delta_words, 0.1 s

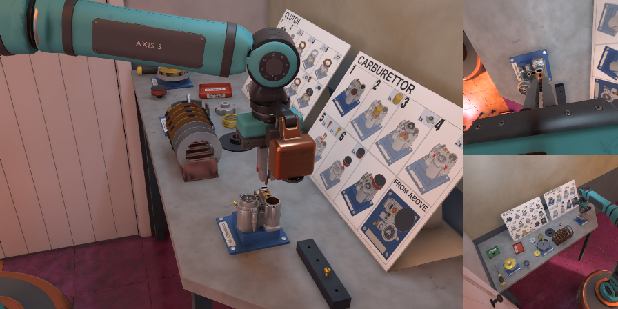R 66 454 714, 0 100 0, 96 0 27, 8. Camera 581, 0 50 87, 100 0 0

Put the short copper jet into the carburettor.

R down 13 away 1 tipaway 0 close 8
